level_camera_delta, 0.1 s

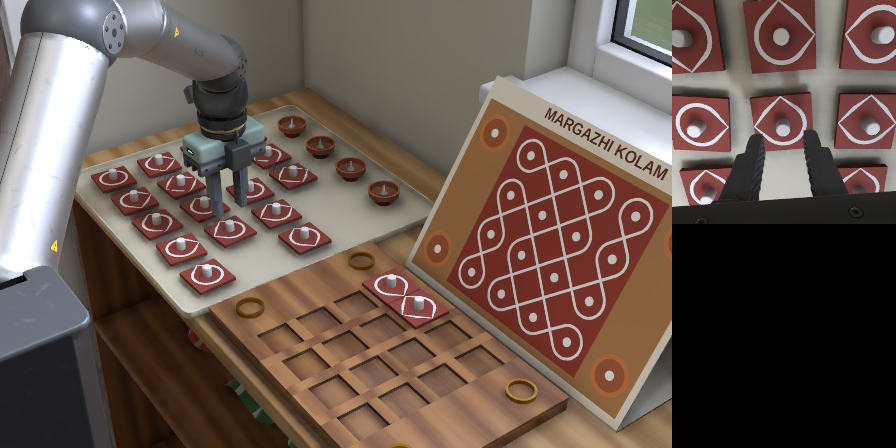R -162 786 1221, 0 100 0, 78 0 63, 31. Camera 851, 0 56 83, 100 0 0

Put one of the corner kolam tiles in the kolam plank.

R500506500
